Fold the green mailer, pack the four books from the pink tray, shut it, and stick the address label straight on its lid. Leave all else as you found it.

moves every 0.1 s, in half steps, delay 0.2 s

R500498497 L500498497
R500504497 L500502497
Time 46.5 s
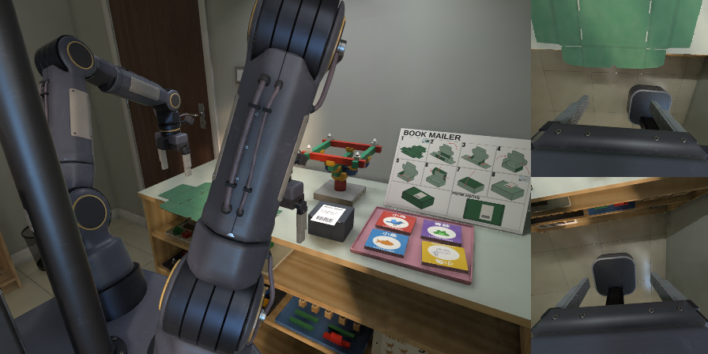C522 R498603411500600500579500439110e503500347 L418597502500600500580500439110e386507437

R500516497e500516503 L500514497e502516501
R501530498e500534500 L500530497e500534500
R501542498e500544500 L500542497e500544503
R500552497e501544506 L498550499e502546504
R500548497e501542506 L501548498e502544504
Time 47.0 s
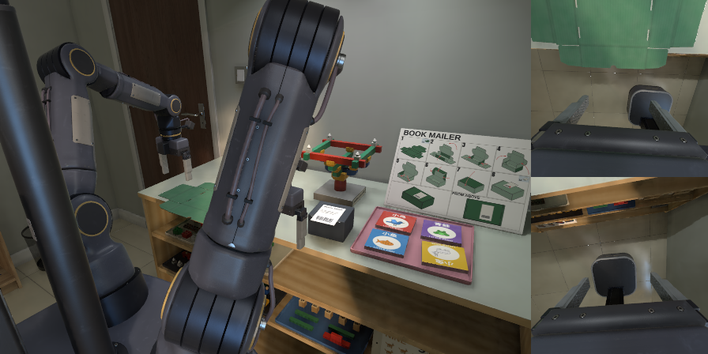C522 R498608411500600500579500439110e503503347 L418602502500600500580500439110e386510437

R498542499e500542503 L501542498e500542503
R500536497e501540498 L500536497e500540500
R500536497e501540498 L500534497e500540500
R501540498e500540500 L500538497e500540500
R501540498e499542502 L498538499e502542501
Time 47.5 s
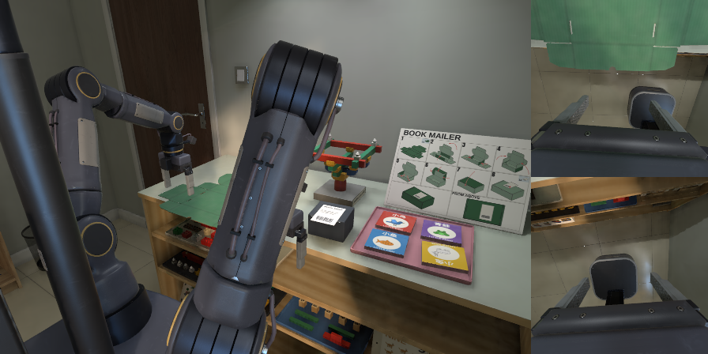C522 R498622411500600500580500439110e503517347 L418616502500600500580500439110e386524438

R500530497e499540494 L501530498e500540497
R498514499e500528493 L501514498e500528497
hold
hold
hold
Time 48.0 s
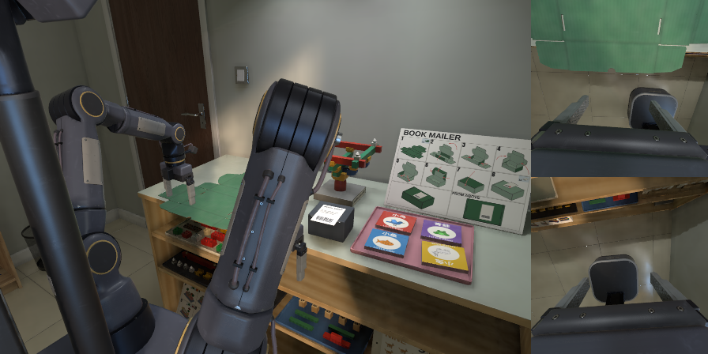C522 R498629411500600500580500439110e503526347 L418622502500600500580500439110e386532437

hold
hold
B501503500
B503509501
B506518501
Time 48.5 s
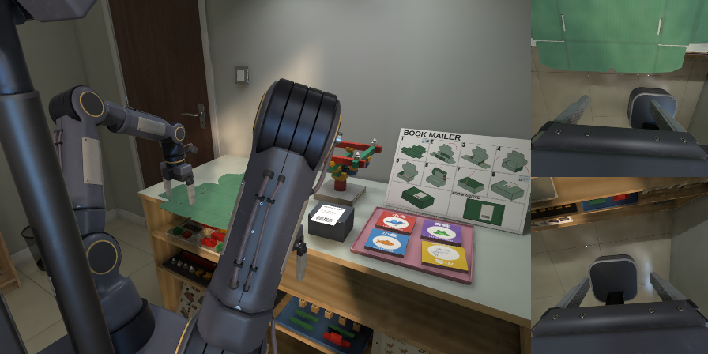C522 R498629411500600500580500439110e503526347 L417622502500600500580500439110e386532438

B509528502
B513537503
B515544503
B517550504
B519556504
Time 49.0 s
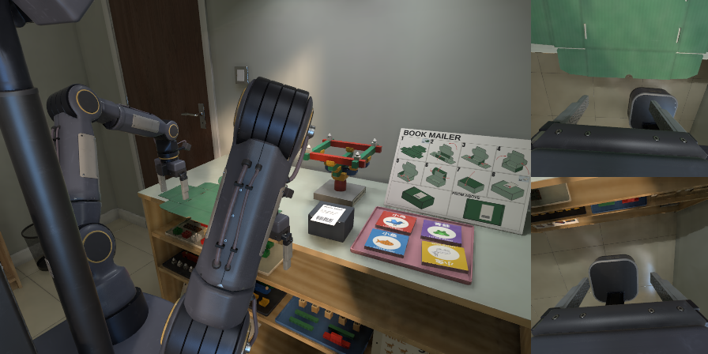C522 R488629426500600500580500440110e493526362 L407622517500600500580500440110e376532452

B520560504
L498500499 B521563505
B521563505
B522565505
B520562505
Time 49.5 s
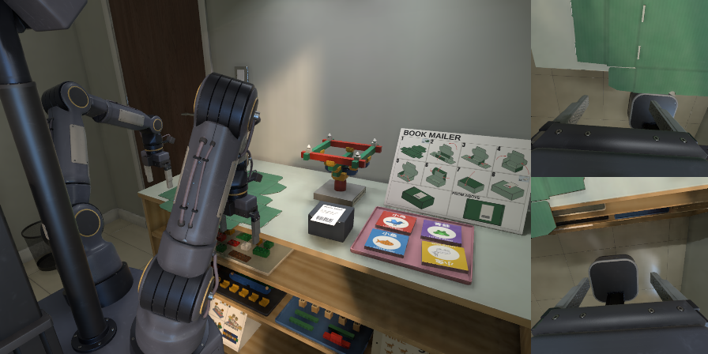C522 R469629453500600500581500441110e478526385 L386622542500600500581500441110e359532473

B520561505
B519556504
B518551503
R502500497 B515545503
B512537503
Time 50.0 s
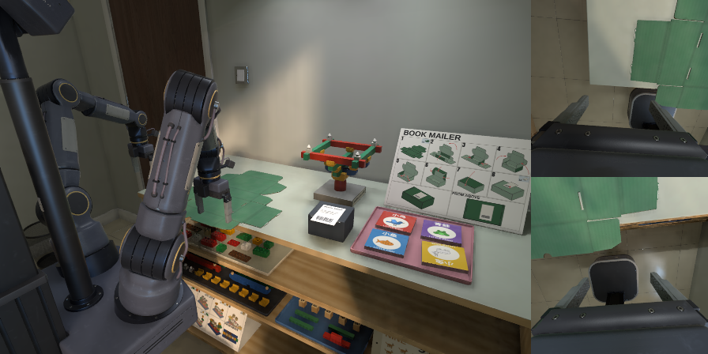C522 R447629483500600500582500443110e457526416 L363623570500600500582500443110e336532501

B509528502
B507519502
B504510501
hold
hold
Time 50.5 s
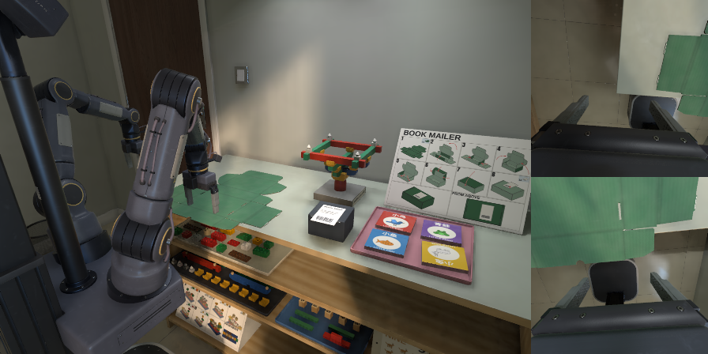C522 R437629497500600500582500443110e445526433 L351623584500600500582500443110e323532517

hold
hold
R498478499 L498480499
R501452498500498500495 L504460498502504501488
R510430502500492497500 L522452496507518505500
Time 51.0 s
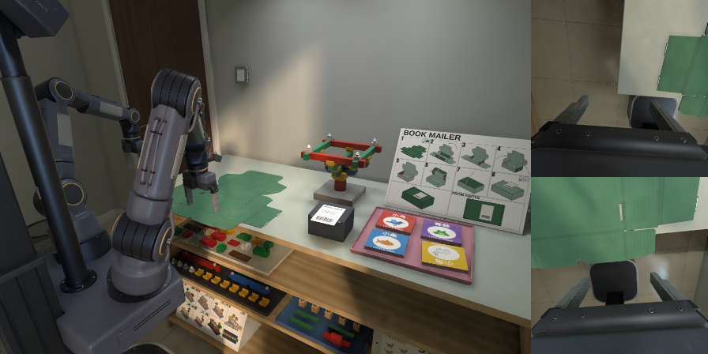C522 R437628497500600500582500443110e445526433 L351622584500600500582500443110e323532518

R523426509499482492477 L542458495511534508472
R544450521498464486500 L555476494515546510500
R564482530497446481474 L563496493518554513468
R574502534494440477500 L568508496519558511500
R574506537496438475479 L569508495519558511480
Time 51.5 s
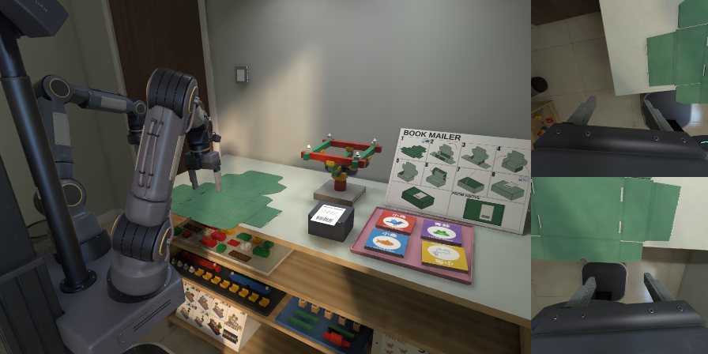C522 R444613501508600499592493462080e444525428 L361613583495599510563511423076e324530514

R571508538496438475500 L568506494518556513500
R573508536496440475479 L568504494518556513481
R573508539497440476500 L569506495519556511500
R570508539497440476480 L569506495519556511481
R570508539496438475500 L571506496519556511500
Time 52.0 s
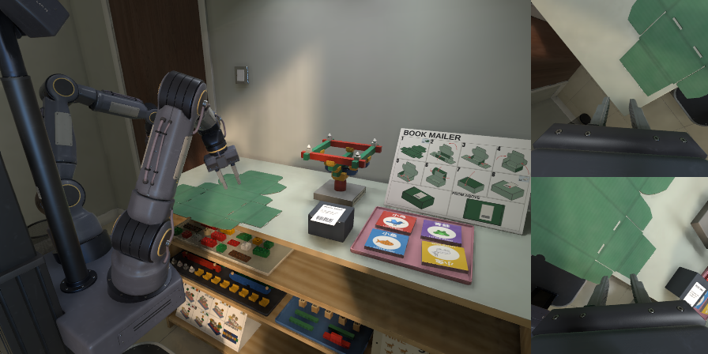C522 R464615511529595505594470519035e448527436 L380615582494595531511531406032e330530515

R572510543496438475485 L573510497519556511482
R573518549496442478500 L577520505519554511500
R572528555497448481495 L575532515516548511500
R560542557499464487500 L560542530510530507500
R546552554500482493500 L544548538504514501500
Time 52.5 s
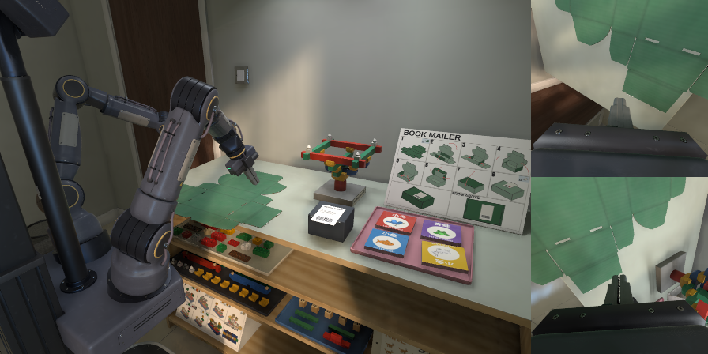C522 R484619524542588521561456566000e453531441 L401620583505588547460545420000e337532518

R530546541501494496500 L526542533
R518532527 L514528522
R508514510 L506510509
R502504501
L498498499
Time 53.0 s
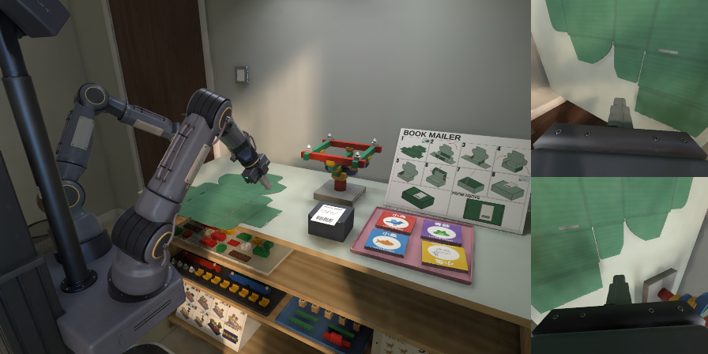C522 R494630535543587526549454574000e459539453 L410630591508587549451547426000e348539526

hold
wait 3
R497498498 L498496496
hold
hold
hold
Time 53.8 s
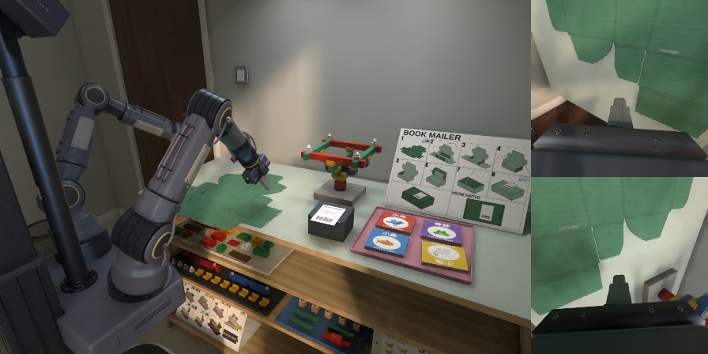C522 R494630535543586526549453573000e459539453 L410630591509586549451547426000e348539526

R501522498 L499522502
R503546500 L499546504502502501500
R502562501 L501562506
R503560500 L502562504
R498548499 L500548500
R495532497 L499532494
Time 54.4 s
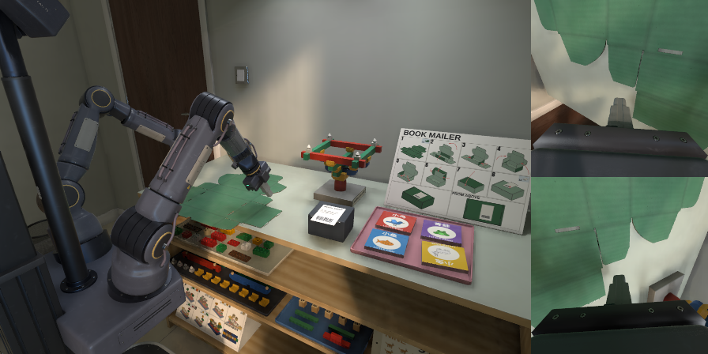C522 R495641536543586526549453573000e460544459 L411641592508586550450547427000e353543530

R490514498 L500516490
R485506494502500501500 L500506483
R477506481 L492508470
R470506467 L481508457
R464506450 L469508447
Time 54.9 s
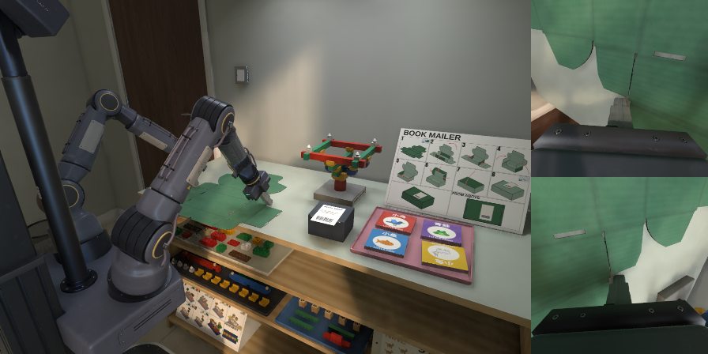C522 R493646535544586527549452573000e458543460 L411646591509585551451548428000e355543529

R460506443 L462508442
R468506451 L465508452e482486487
R476502464 L475504463496500502500
R490484479498500503500 L487486481
R503466492497500508500 L498468486492502501522
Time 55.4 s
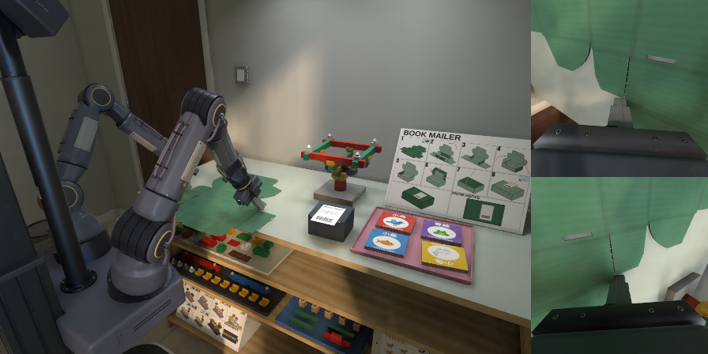C522 R486646525543586528549452573000e454538456 L404646580509585551451549428000e352538524

R510464500496498519500 L517470461480504501500
R508476503495494531500 L534484431470504498540
R509486504496492537500 L543494413465504498540
R507492505497492539500 L542500408462506498540
R504494505499492540500 L544500406461506497540
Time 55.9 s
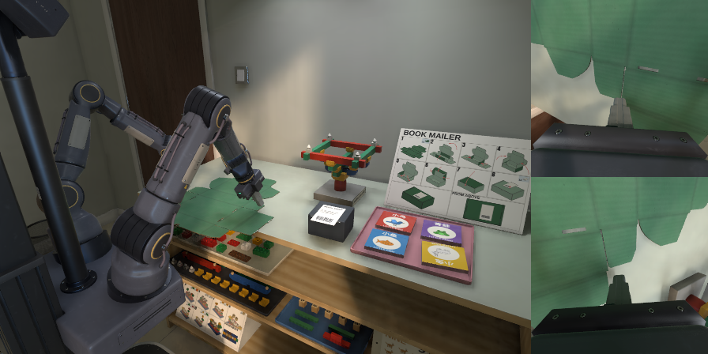C522 R486640523527593526555463575000e463539445 L407641568511593535449536422010e346537524

R504492505497492539500 L542500408461506497540
R504492505498492538500 L541500409462506498535
R504494505498492538500 L538502414464506499525
R505494503498492538500 L527512436474504499500
R503492502498492535500 L514526466487502498500
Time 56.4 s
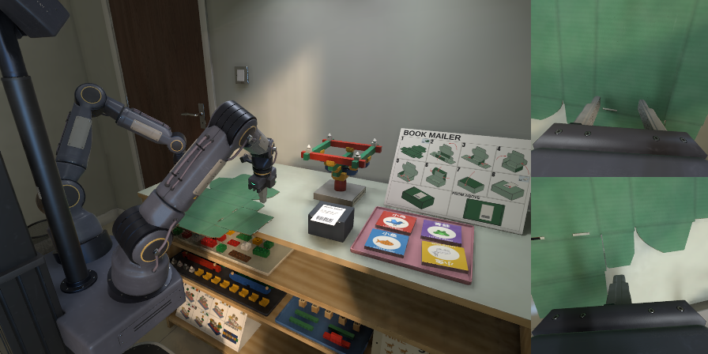C522 R488638525493597524559484580000e475547441 L418641546513599504445511417075e347540528

R502494501498496523500 L505532486494500498500
L499528494
R498498499500500500500 L498516499
hold
hold
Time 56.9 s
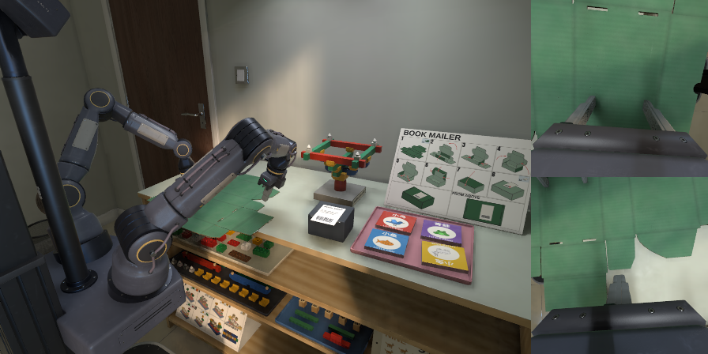C522 R489637525468592522556500583000e483556443 L423646537514599491443500418086e350544531

hold
hold
R498506503506500495500 L497512500506500495500
R497514505511498491500 L497510500513500492500
R495518504515498489500 L496508499518500488500
R496520502519500487500 L497506500519500487500
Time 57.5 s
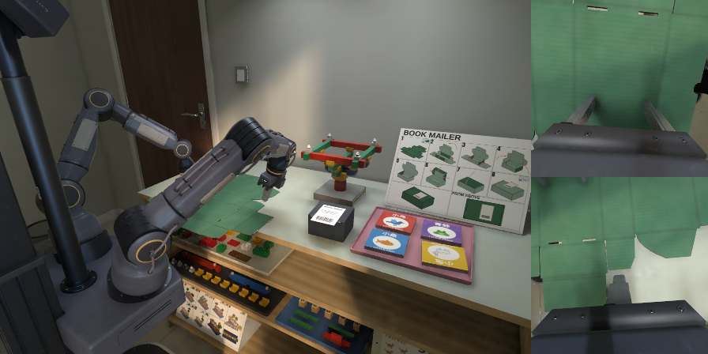C522 R489638526470593523556497583000e482556442 L423646536515599492443502418086e350544531

R496518502518500488500 L497508500519500487500
R497516505514500490500 L497508500516500487500
R493512507509500494500 L497510500510500492500
R489508509
R486502510
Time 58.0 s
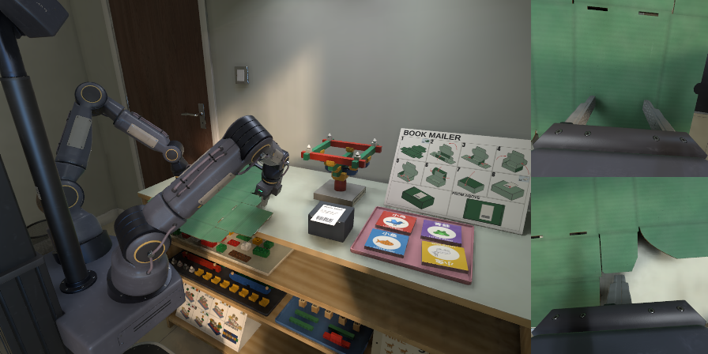C522 R488643527480591537554478581000e483554438 L422645536526596507445521419086e348537524

R485496507
R486486502
R484476501
R480468501
R476462503
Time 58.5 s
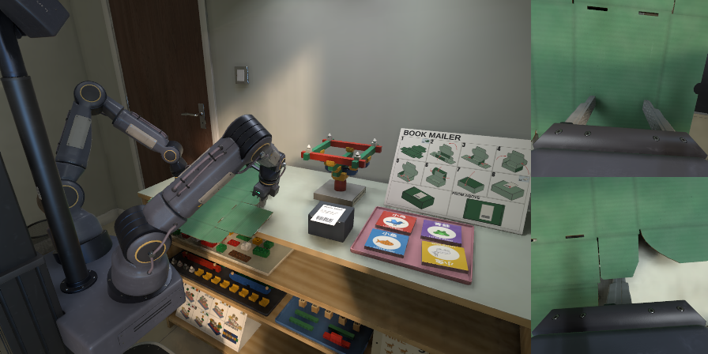C522 R486643528481590538555477581000e482553438 L422645536526596508445521419086e348537524

R470462508495498504500 L499514502497500500500
R465464515490500508500 L499514502492500504500
R458472525486500510500 L498516503490500508500
R456482532486500510500 L498516503490500508500
R455498537486500510500 L498516503487500508500
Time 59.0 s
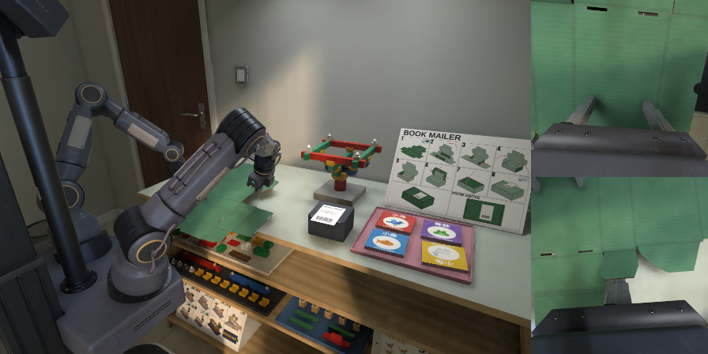C522 R481634530479591535555482582000e478550439 L422645536523597504444517419085e348539526

R453510540486500510500 L497516500487500508500
R454522538489500509500 L497516500491500506500
R454530534491500506500 L497514500495500504500
R460534526
R469534520
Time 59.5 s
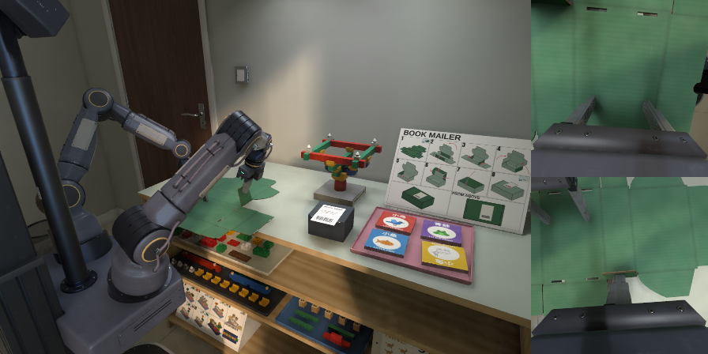C522 R467636541469593522556499583000e475556456 L423646536514598490443500418085e350544532

R479532512
R487526508
R492518504
R496510502
R498488499
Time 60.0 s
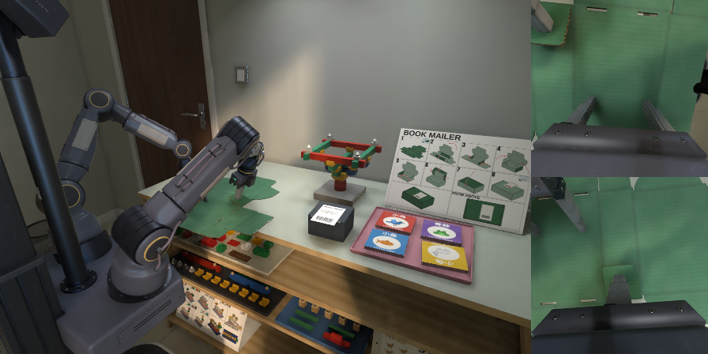C522 R461644545469593521556500583000e474559460 L423646536515598490443500418085e350544532

R502468497
R506450495
R510442492
R516438487
R522440476
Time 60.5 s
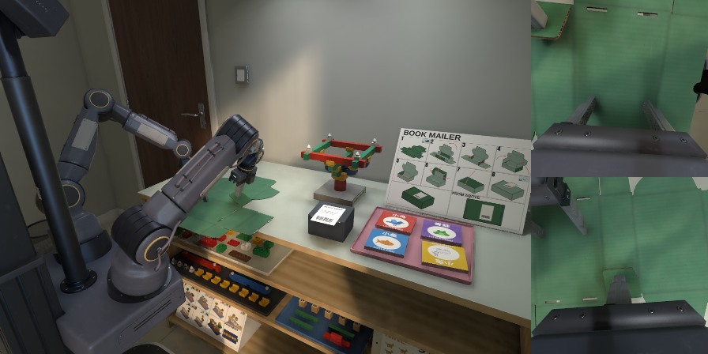C522 R462637544469593521556500583000e473556458 L423646536515598490443500418085e350544532

R517458448
R505478423
R495496409e508464422
R489508404
R486514405
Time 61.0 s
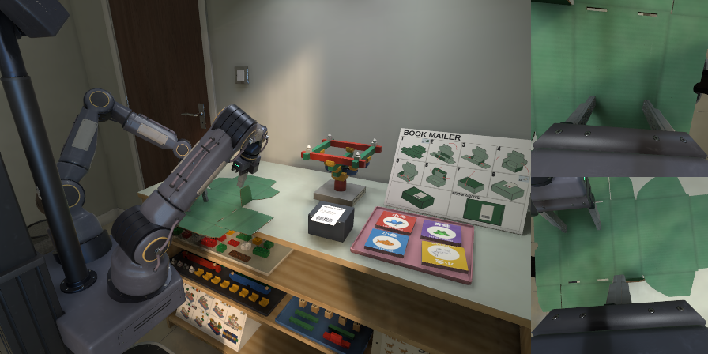C522 R465626531470593521556499583000e474546442 L423646536515598490443500418085e350544532

R485514402
R487514403
R484512404
R484512404
R486516408
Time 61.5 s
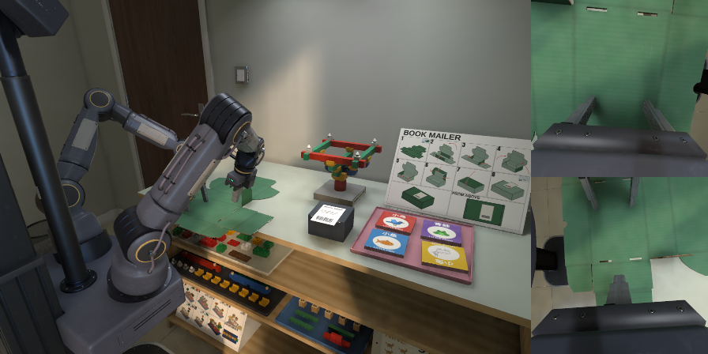C522 R462630507470593521556499583000e471539426 L423646536514598490443500418085e351544532

R488526416
R489534429
R493538458
R498534486
R500522497
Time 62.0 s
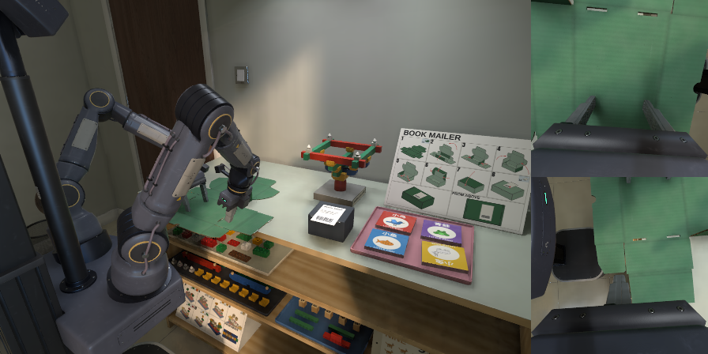C522 R459636483469593521556499583000e463533411 L423646536514598490443500418085e351544532

hold
hold
hold
R497520500
R496540502
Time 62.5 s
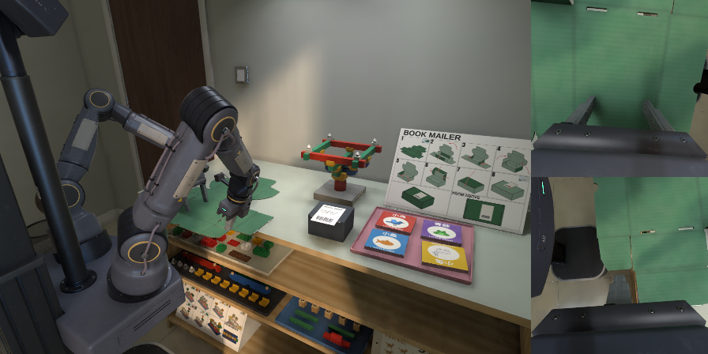C522 R459641482469593521556500583000e465534412 L423646536514598490443500418085e351544532

R496548502
R493542503
R489528505
R487514508500500500500
R484504509
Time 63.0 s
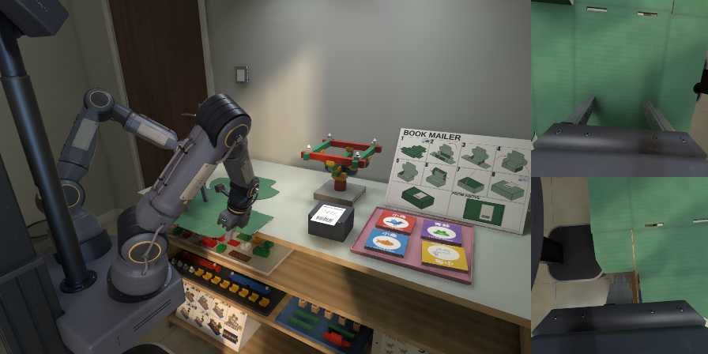C522 R458651482469593521556500583000e472539417 L423646536514598490443500418085e351544532

R487496508
R492486504
R492476504
R488466506
R484460509
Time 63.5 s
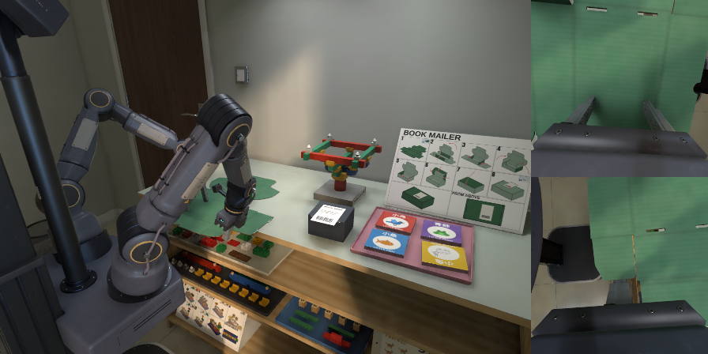C522 R455651484469593521556500583000e472539419 L423646536514599490443500418085e351544532

R478454514
R472452519
R461454524
R455462530
R451474532
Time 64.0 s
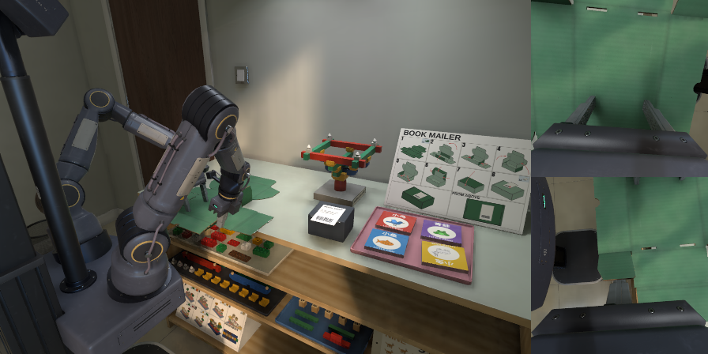C522 R451639487469593521556500583000e465534416 L423646536514598490443500418085e351544532

R450490533
R448504532
R452518530
R460532523
R467540516
